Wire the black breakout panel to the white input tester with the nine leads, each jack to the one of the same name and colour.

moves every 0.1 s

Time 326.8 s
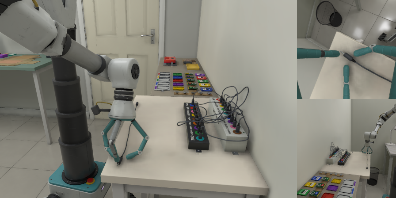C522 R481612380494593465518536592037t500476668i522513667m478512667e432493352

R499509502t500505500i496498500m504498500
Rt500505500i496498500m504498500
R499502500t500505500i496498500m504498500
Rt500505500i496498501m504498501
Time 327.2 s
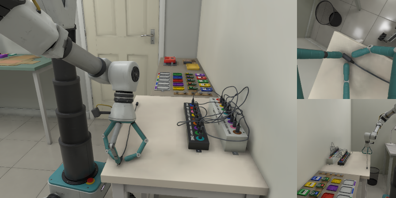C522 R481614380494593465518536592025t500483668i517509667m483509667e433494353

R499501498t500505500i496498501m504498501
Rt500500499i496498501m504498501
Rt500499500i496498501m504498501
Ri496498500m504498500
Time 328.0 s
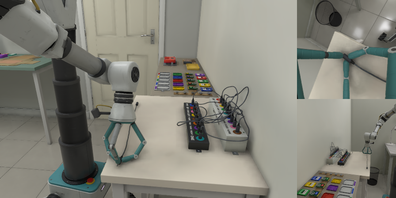C522 R481614380494593465518536592013t500485667i511505667m490505668e432494353

R499487500t500509495i491496494m509496494
R499481501t500508495i489494493m511494493
R499476501
R499475501
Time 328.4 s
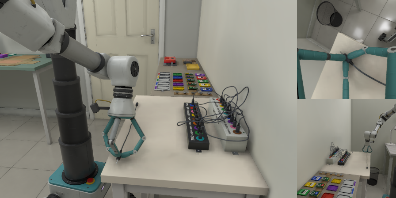C522 R481608380494593465518536592007t500491662i510504666m491503666e431492351

R499480501t500502500i489497494m511497494
R500487501t500501501e499491496
Rt500500502
Rm512497493
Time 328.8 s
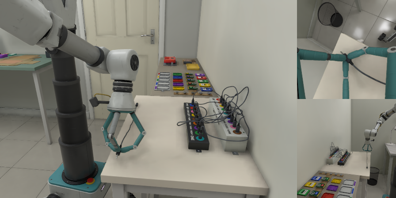C522 R481605380494593465518536592007t500492663i510504666m491503667e431490350

Ri488497493
hold
Rm512497493
R499498502
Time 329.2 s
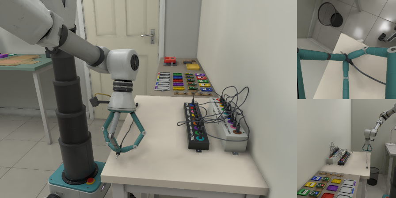C522 R481605380494593465518536592007t500491664i510504666m491503667e431489350

R500491508502503500500m512498493
R501482516504506499500i488497493
R505472526507511498500
R510466535509516497500i488498493
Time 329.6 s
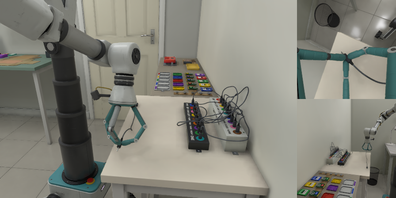C522 R482600385493595469525531592007t500491664i510504666m491504666e431488350

R517465542511519496500
R525467546512521495500
R531473549512522494500i488497493
R536479550512522493500t500500501m513498493e521500509
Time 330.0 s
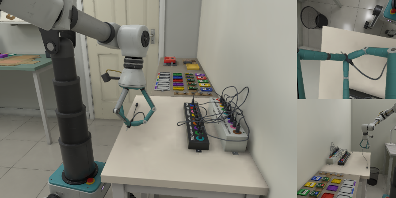C522 R490591399493598483546518587007t500491664i510505666m491504667e434487350

R540484550512523493500
R543488548512523492500
R545491548511523491500
R545493547511522490500
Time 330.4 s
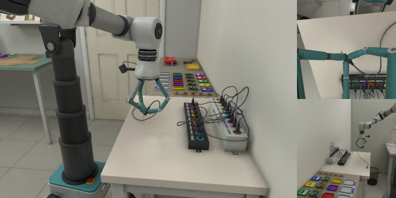C522 R503587415499600496567504574008t500490665i510505666m491504667e442488355

R545494547510522489500
R545494547509522488500
R546494547508523488500m513498492e520516520
R546495548508523487500e521517522
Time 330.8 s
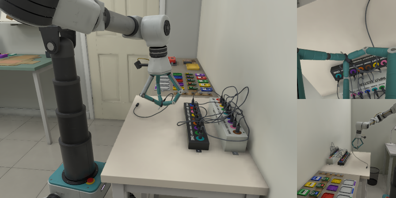C522 R518586429510599504582489556008t500490665i510505666m491504666e449494361

R547494548507523487500e521520525
R547495548507522486500e521522528
R546494547506522486500t500500501
R546495547505522486500
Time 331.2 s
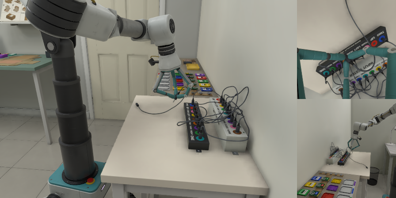C522 R534584444525596507591474533008t500490665i510505666m491504666e456500369

R547497547504522486500
R546500548503523485500i487498493
R546506547502523485500
R543513545501522485500e520530556
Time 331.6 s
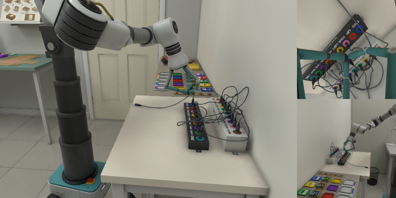C522 R550585457540592502591460510008t500490665i510505666m491504666e463509383

R537523538500520486500e515528553
R528531530499517488500
R517533519499512491500
R509530510
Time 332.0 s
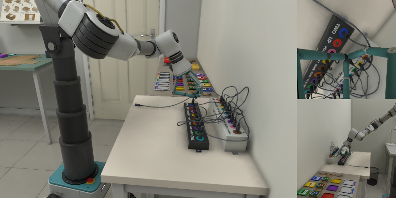C522 R560594466550586493586450495008t500490665i510505666m491504666e467517399

R503521504500503497500
Rt500507496i488494494m512494494
R499505501
hold
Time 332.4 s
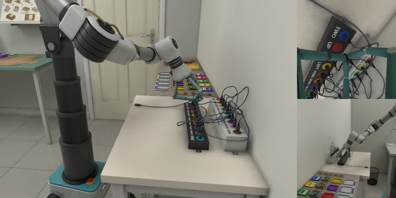C522 R560598466551586492585448493006t500493663i510505667m491504668e466520402

Ri487494493m513494493
hold
hold
R499502501
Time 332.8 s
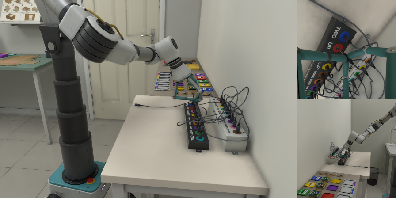C522 R560598466551586492585448493004t500494662i510504668m491503668e466520402

R499505502
R498507502500499500500
R498506502
R497506501
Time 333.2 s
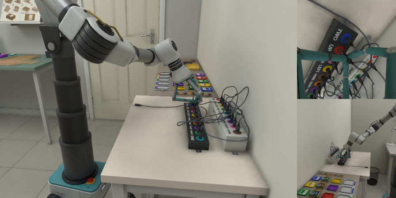C522 R560600466551586493585448494004t500494662i510504668m491503668e466521403

R497505501
R497505501
R497504501
R498504502
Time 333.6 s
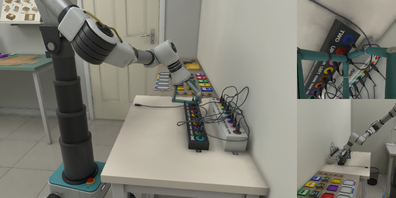C522 R559602466551586493585448494004t500494662i510504668m491503668e465522403

R497504502
R496503502
R494502502500500501500
R492501501501501505500
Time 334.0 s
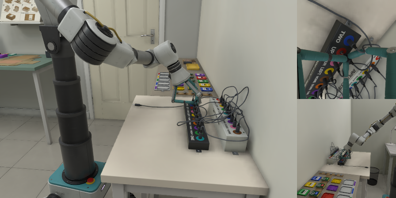C522 R559602467551586493586449494004t500495662i510504668m491504668e465522403

R492500502502501510500t500502500i486494492e508491500
R494499501502501515500m514494492
R496499502503501517500t500503500
R497499502503501518500i486494492
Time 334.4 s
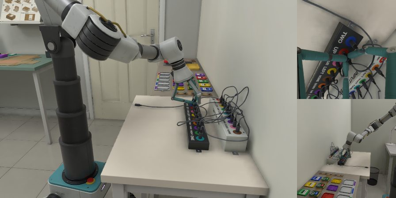C522 R557602467538592495592461492005t500495663i511504668m491504668e468519404

R498499502504501518500
R497500502503500514500i485494492
R496503502t500504498m515493491
R496506502
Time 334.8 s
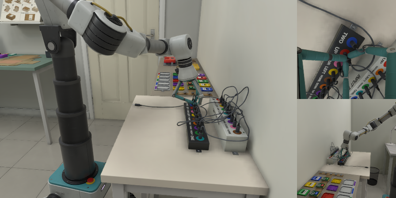C522 R556603467525597497596474490005t500495664i511504668m490504669e472516407

R496509501
R496511502
R496512501
R496511501
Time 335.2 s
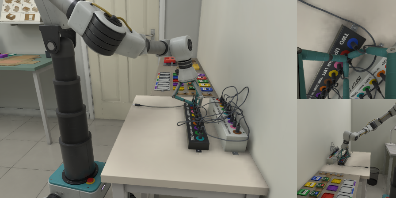C522 R556604467525597498596475490005t500496662i511504668m490505668e472516408

Rt500503499
hold
hold
hold
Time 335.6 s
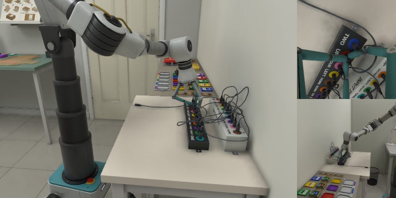C522 R556605467525597498596475490005t500496662i510504668m490505668e472517408

hold
hold
R499503501500500504500
R501500501500500506500t500500501i489495494m511495494
R501498501500500506500t500494503i497500497m503500497
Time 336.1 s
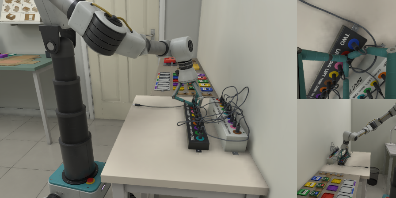C522 R555605467523597498597477490005t500495663i510504668m490504668e472516409

R501497501t500490505i502503500m497503499
R500493501t500490504i503504500m496504499
R500489501i503505501m496504500
R500486501t500499500m498502500
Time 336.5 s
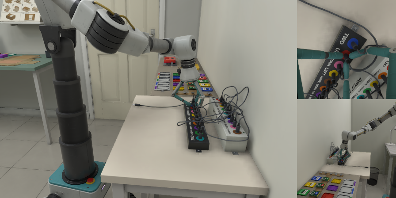C522 R556604467520598498598480490018t500484667i513508667m487508667e474515409

R499485501i501500500
Ri500499500m501500500
R499493501
hold
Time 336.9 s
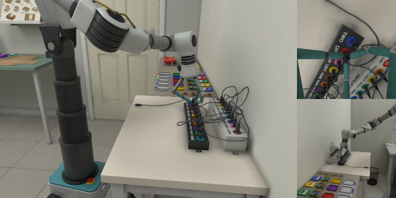C522 R556601467520598498598480490018t500485667i513508668m487508667e474514408

hold
hold
Rt500503500i498499500m502498500
Rt500505500i496498500m504497500
R499498500t500505500i496498500
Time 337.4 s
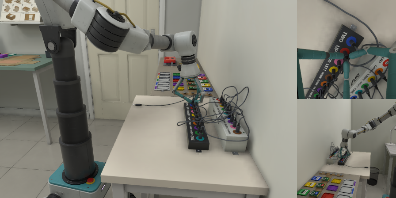C522 R556600467519598498598480490013t500488667i511507667m489506667e474514408

Rt500505500i496497500m504498500
Rt500505500i496497500m504498500
Rt500505500i496498500
Rt500505500i499500500m504498500
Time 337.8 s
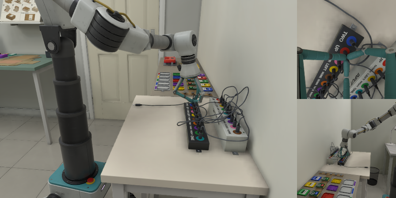C522 R555600467519598498598480490002t500494667i507504668m493504667e474514408

Rt500501499i498499498m502499499
Rt500505497i493496496m506496497
Rt500507495i490494494m508495495
hold
hold
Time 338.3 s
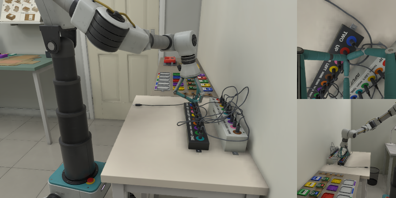C522 R556600467520598498598480490000t500495667i507504667m494504667e474514408

R499500501
R498501501
R497503501
R497506501
R497508501t500507496i489494494m509494495e501500501
R497510501t500508495m511494494
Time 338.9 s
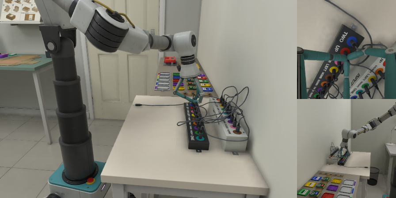C522 R555601467520598498597480490000t500496666i507504667m493504667e474514408

R497511501t500508495i487493493m512493493
R497511501
R497511501
hold
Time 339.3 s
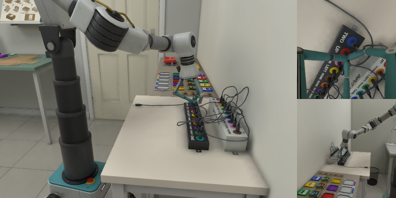C522 R555601467520598498597479490001t500497665i507505666m493505666e474514408

hold
hold
R498508501t500504498i490493495m509494495
R497505501t500492501i501500499m498500499
R498502501t500479503i514507501m486507502
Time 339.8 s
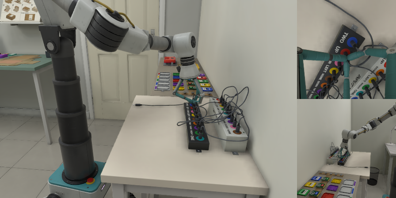C522 R555602467520598498598480490004t500493665i508505665m492505664e474514408

R497500501t500475503i519510502m481510503
R499494501t500483502i517510502m481510502
R499492501i508505501m487507501
R499493501m492504500
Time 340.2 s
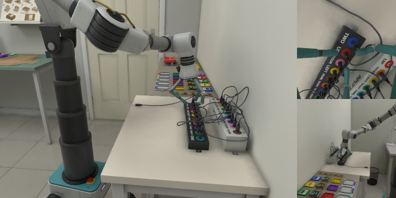C522 R555601467519598498598480490049t500471668i526515667m471517668e474514408

R499493501m496502500
R499488501m499500500
R499480501m501499500
R497469502m502498500
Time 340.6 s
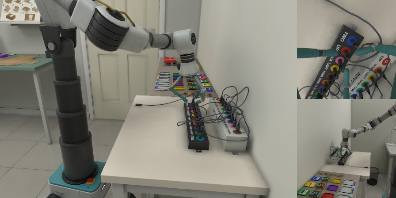C522 R555598467520598498598480490051t500471668i526515668m469517668e474513407

R492461504i500499500m504498500
R481455508500500501500m504498500e503487485
R468455512500500503500i499500500e501489484
R455463516501499507500m502499500e500492487
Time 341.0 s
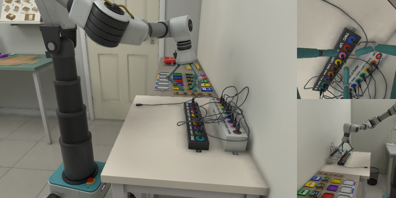C522 R549585469519598498598481490047t500471668i526515668m473515668e475510403

R445474520501497510500
R439487521501496513500
R437496523500496515500
R436502523500496515500
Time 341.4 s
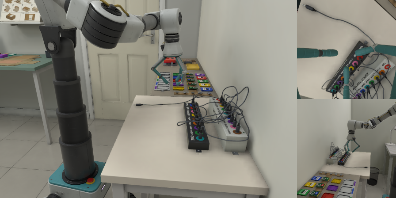C522 R530581475506600500600494494046t500471668i526515668m474515668e473510400

R436505524500496516500e495511506
R436508523500496516500e494512506
R436512523500496516500e493513508
R439518522500496515500
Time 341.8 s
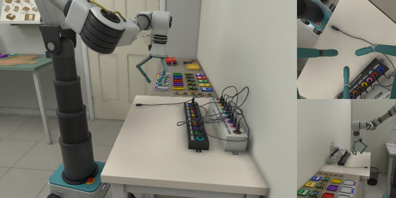C522 R509583482490599500599510498046t500471668i526515668m474515668e472514403

R441525521500496515500
R448535519500496515500
R456543516500496515500
R468548512500497514500
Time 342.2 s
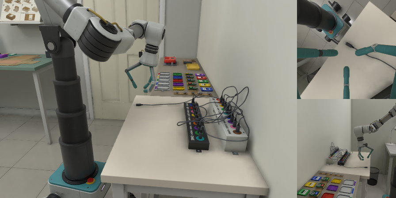C522 R492594488474597499597526502046t500471668i526515668m474515668e468521407

R479548508500497512500
R488543505500498509500
R495535503
R497523501
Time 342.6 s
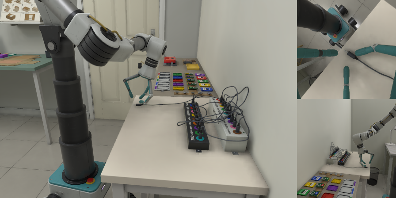C522 R488607489465594498593535504046t500471668i526515668m474515668e466525413

R499512501
hold
hold
hold
hold
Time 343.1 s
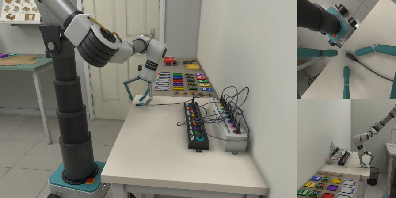C522 R488609489465594499593535504046t500471668i526515668m474515668e465526414

R501505501499499500500t500505500i496497500m504498500
R503510502499498501500
R503513503t500505500i496497500m504498500
R502513503t500505500i496498500m504497500
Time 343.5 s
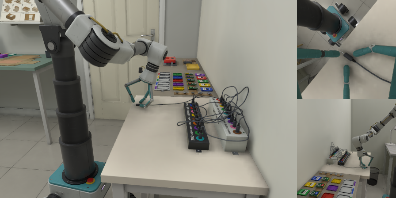C522 R489612489464593497593536506036t500476668i521512667m478513668e466526416

R500509502500499500500t500505500i496498500m504497500
R499506501t500505500i496498500m504498500
Rt500505500i496498500m504498500
R497502500t500505500i496498500m505498500
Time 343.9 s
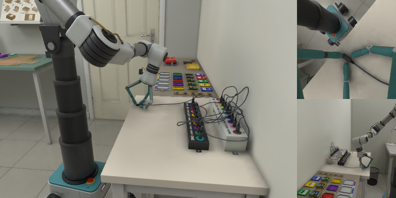C522 R489614490464593497593536506023t500483668i516509667m483509667e465527417

Rt500505500i496498501
R496502500t500499500i496498501m504498501
Rt500498500i496498501m504498501
Ri496498501m504498501
